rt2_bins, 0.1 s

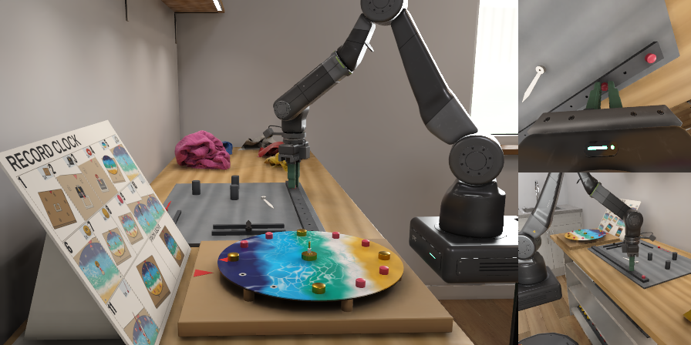R 471 -262 36, -1 0 -100, -50 -87 0, 13. Base. Camera 607 1142 344, -2 -98 -19, -100 3 0

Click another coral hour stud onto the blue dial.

0 128 128 136 128 128 128 249 128 128 128
